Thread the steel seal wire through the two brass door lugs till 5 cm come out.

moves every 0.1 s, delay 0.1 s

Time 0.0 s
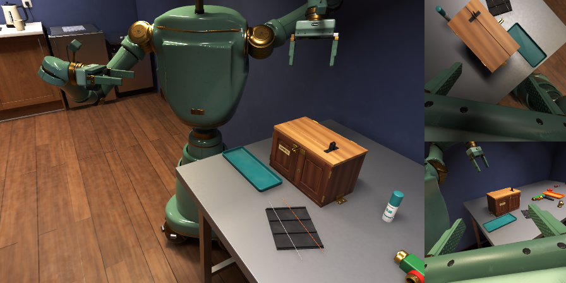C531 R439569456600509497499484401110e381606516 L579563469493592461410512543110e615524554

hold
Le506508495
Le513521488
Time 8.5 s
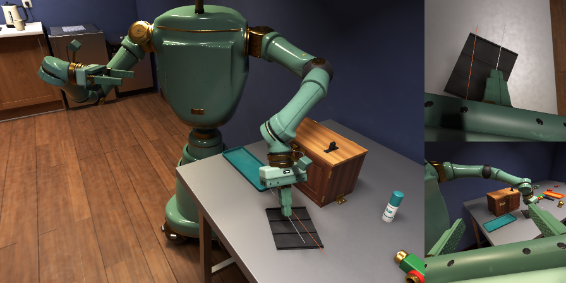C531 R439569456600509497499484401110e381606516 L551633383515587453403503474000e583567465

L503464542504493492500
L503469547504493492500
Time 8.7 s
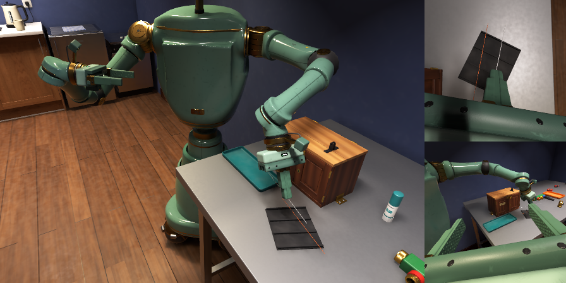C531 R439569456600509497499484401110e381606516 L551624391521587456405508470000e586561467

L503475551504492492500
L503480554505492492500
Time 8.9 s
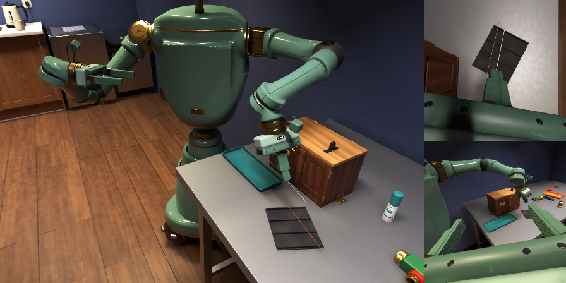C531 R439569456600509497499484401110e381606516 L552618401528587459407514465000e590555469

L503484554505492492500
L503487551504493492500
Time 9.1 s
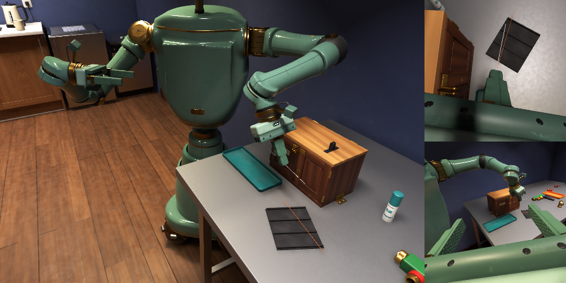C531 R439569456600509497499484401110e381606516 L552613412535586463410520460000e592551471

L503491544503494494500
L502494535503494495500
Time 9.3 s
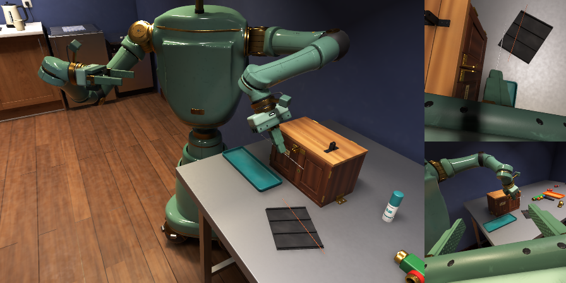C531 R439569456600509497499484401110e381606516 L553611422541585466413525457000e593547472

L502496522
L501499510502498498500
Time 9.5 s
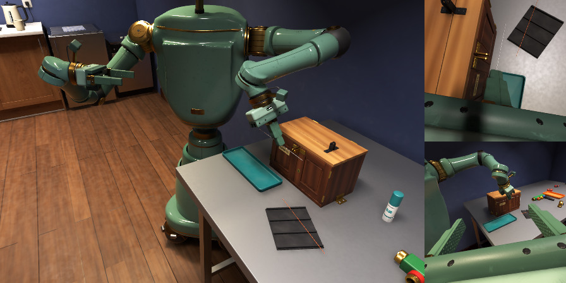C531 R439569456600509497499484401110e381606516 L553610429545584469416528454000e594545473

L500500503501499499500
hold
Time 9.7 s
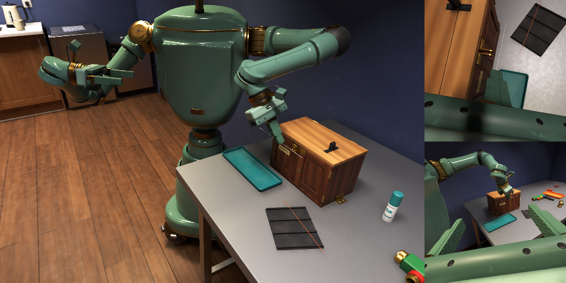C531 R439569456600509497499484401110e381606516 L553610430546584470416529453000e594545473

hold
hold
hold
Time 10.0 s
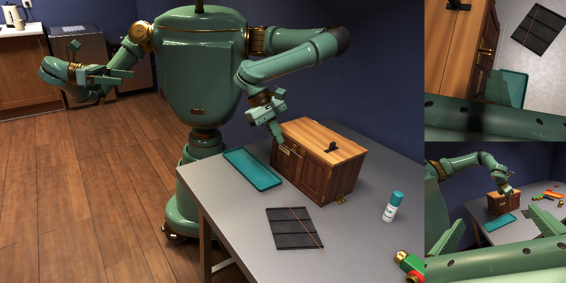C531 R439569456600509497499484401110e381606516 L553610430546584470416529453000e593545472

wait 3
L497500507
L493500514
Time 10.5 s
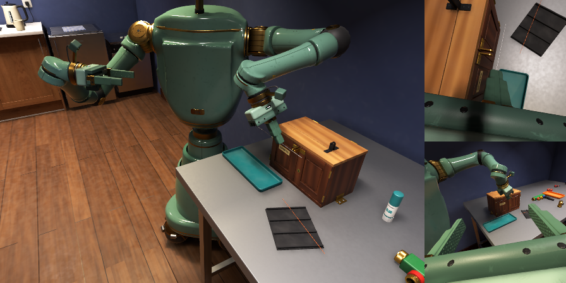C531 R439569456600509497499484401110e381606516 L553610430546584470417529453000e593545472

L490500521
L489501527499500499500
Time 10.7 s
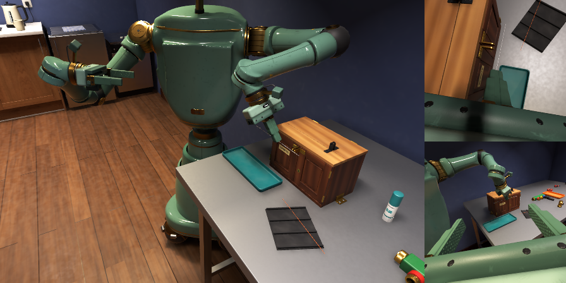C531 R439569456600509497499484401110e381606516 L551610434546584470416529453000e593545472

L492504530
L495506529
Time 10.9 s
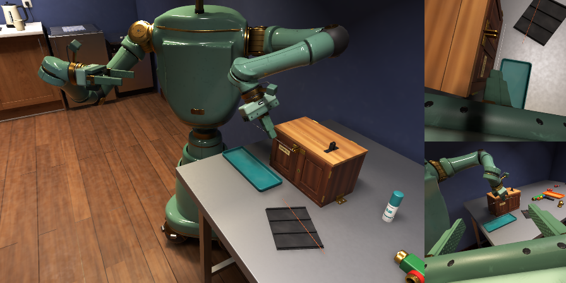C531 R439569456600509497499484401110e381606516 L548610440546583469417529453000e592544472

L501507521
L506507512
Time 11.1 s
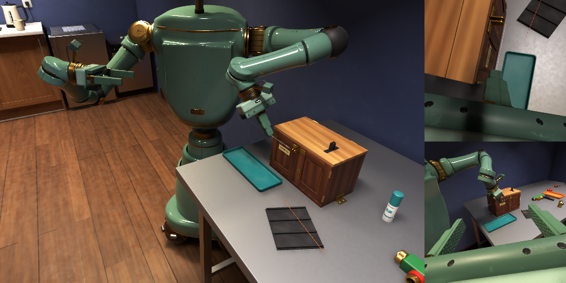C531 R439569456600509497499484401110e381606516 L548612446546583469417529453000e591545471

L506504503
L504501498
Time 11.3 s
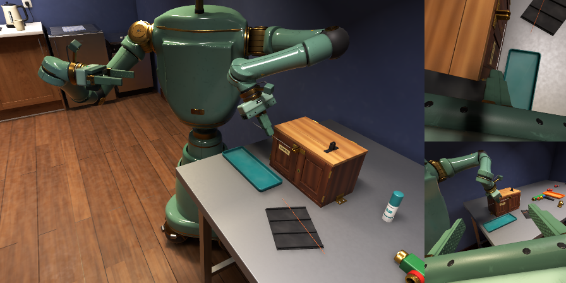C531 R439569456600509497499484401110e381606516 L549613448546583469417529453000e593545472

hold
hold
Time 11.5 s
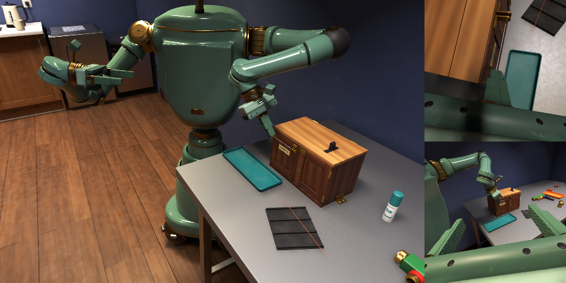C531 R439569456600509497499484401110e381606516 L550613447546583469417529453000e593546472

hold
L501500498
L501499497
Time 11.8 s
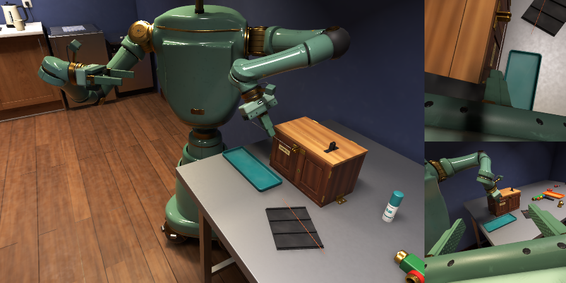C531 R439569456600509497499484401110e381606516 L550613447546583469417529453000e593546472

L502499496
L503499495
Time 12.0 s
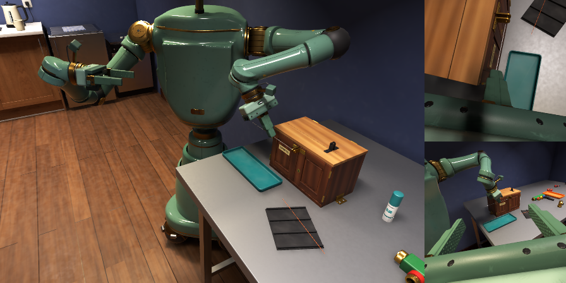C531 R439569456600509497499484401110e381606516 L550613446547583469417529453000e593546472

L503500495
L503500495
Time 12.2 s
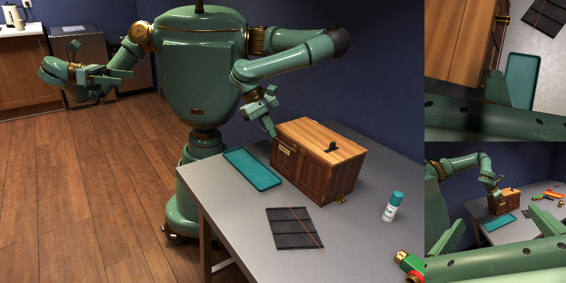C531 R439569456600509497499484401110e381606516 L551613445547583469417529453000e594546473

L503500495
L503499495
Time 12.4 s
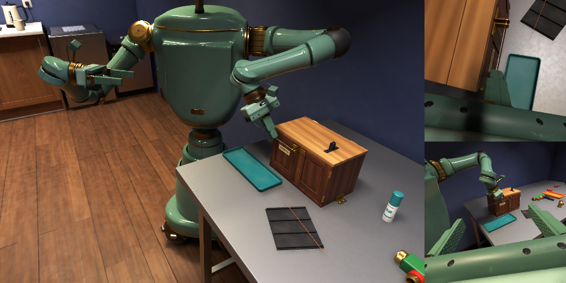C531 R439569456600509497499484401110e381606516 L551613444547583469417529453000e594546473

L505499493
L506499490
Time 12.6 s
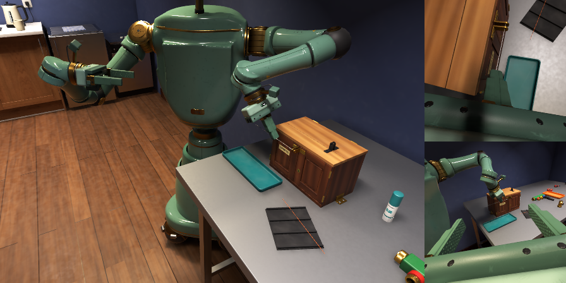C531 R439569456600509497499484401110e381606516 L552613443547583469417529453000e595546473

L508500486
L509500483
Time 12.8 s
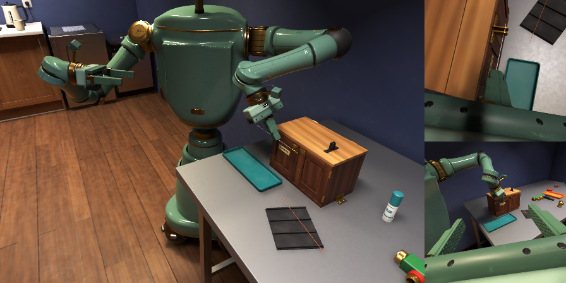C531 R439569456600509497499484401110e381606516 L553613440547583469417530453000e595546474

L510500483
L510499483
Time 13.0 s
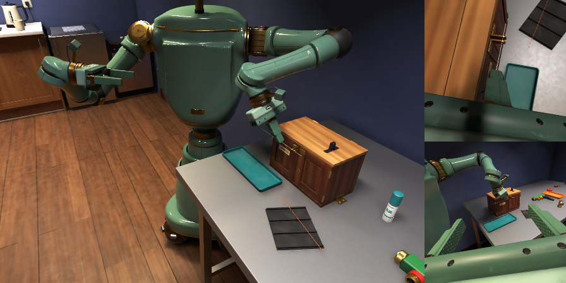C531 R439569456600509497499484401110e381606516 L555613437547583470417530453000e596546474

L508499486
L506499490
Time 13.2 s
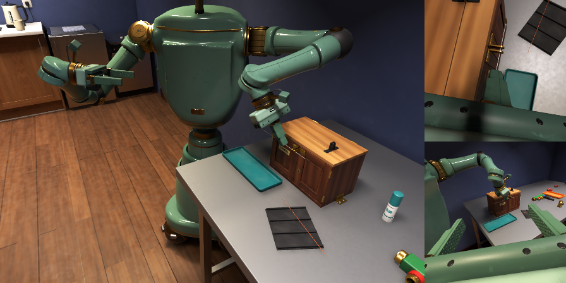C531 R439569456600509497499484401110e381606516 L558613433547583470417530453000e597547475

hold
hold
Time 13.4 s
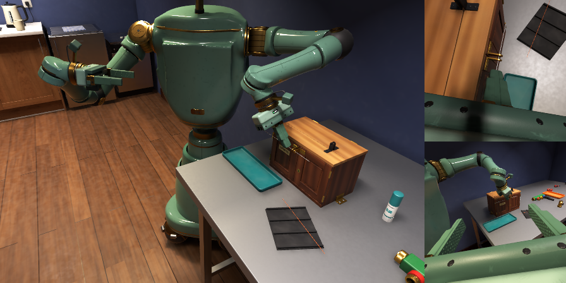C531 R439569456600509497499484401110e381606516 L559613430547583470417530453000e597547475

hold
L500500500500500500513
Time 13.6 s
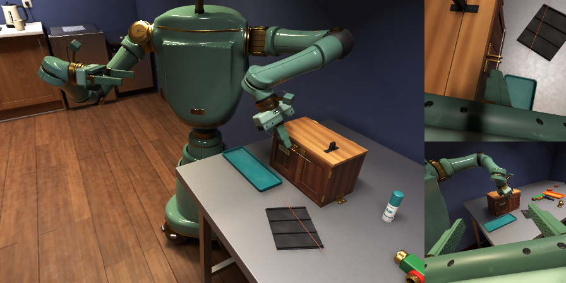C531 R439569456600509497499484401110e381606516 L559613430547583470417530453000e598547475

hold
hold
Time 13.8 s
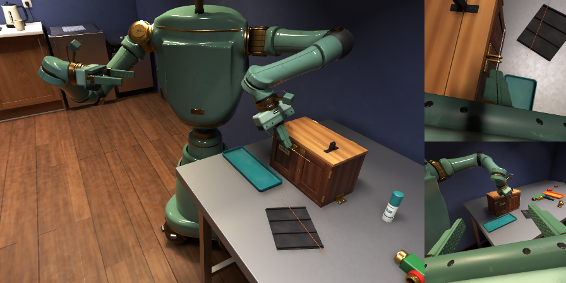C531 R439569456600509497499484401110e381606516 L559613430547583469417530453012e598547475

hold
L497495502
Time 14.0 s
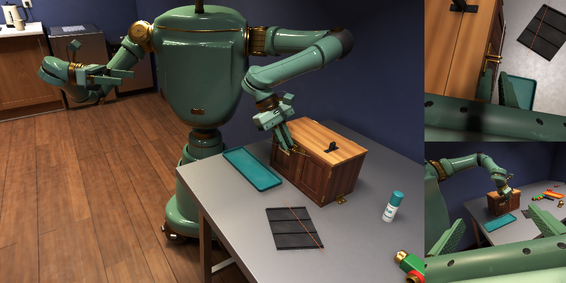C531 R439569456600509497499484401110e381606516 L559613430547583470417530453013e597547475

L493488504
L487480504
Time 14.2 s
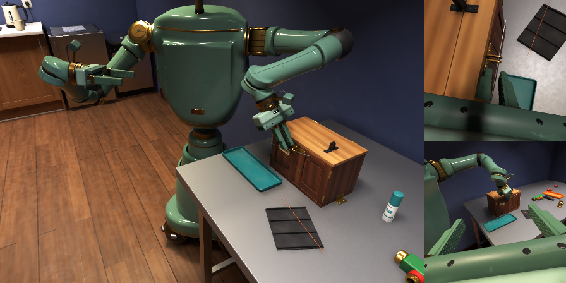C531 R439569456600509497499484401110e381606516 L559613430547583470417530453013e597547475

L481473504
L476470501
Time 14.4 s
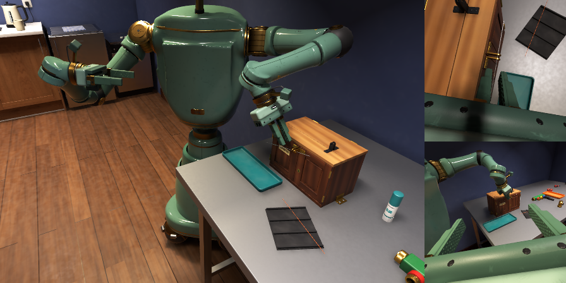C531 R439569456600509497499484401110e381606516 L556609431547583469417529453013e596544474

L474470498500500500500
L476474496
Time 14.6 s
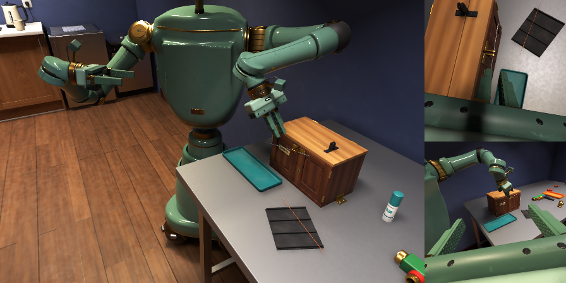C531 R439569456600509497499484401110e381606516 L551602431547583469417529453013e592541473

L481480495
L488487496
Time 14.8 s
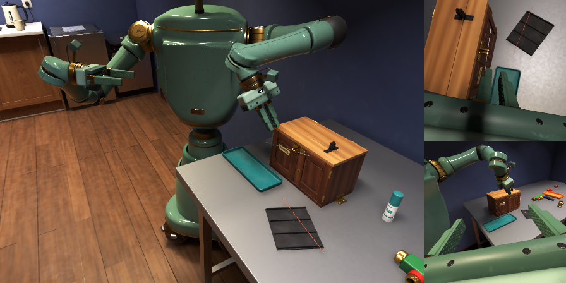C531 R439569456600509497499484401110e381606516 L546596430546583469417529453013e588537471

hold
hold
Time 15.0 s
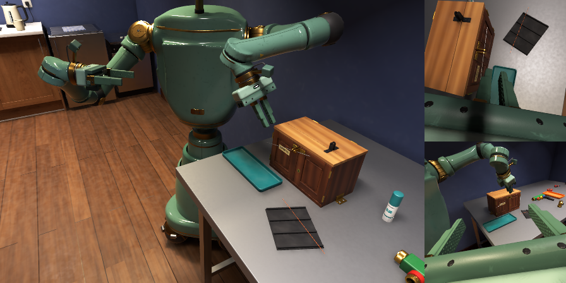C531 R439569456600509497499484401110e381606516 L543594429546583469417529453013e585535470

hold
hold
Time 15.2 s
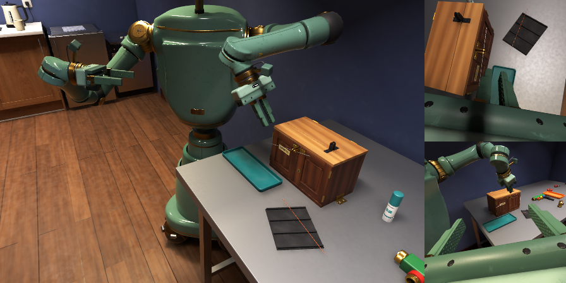C531 R439569456600509497499484401110e381606516 L542593429546583469417529453013e585535470

hold
hold
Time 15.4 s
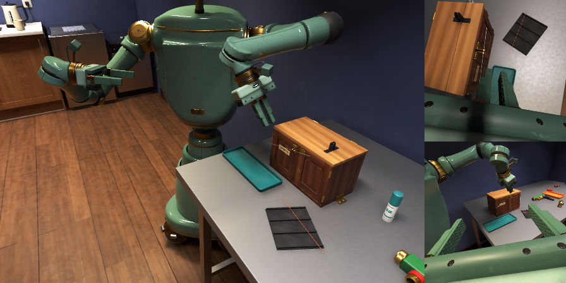C531 R439569456600509497499484401110e381606516 L542593429546583469417529453013e585535470

hold
hold
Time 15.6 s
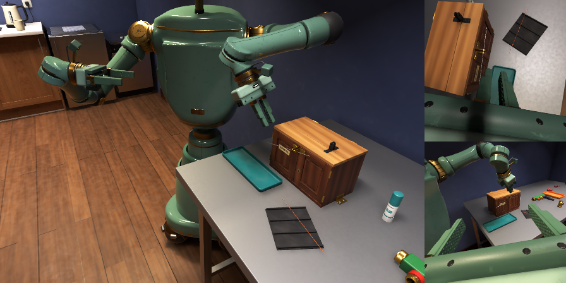C531 R439569456600509497499484401110e381606516 L542593429546583469417529453013e585535470

hold
hold
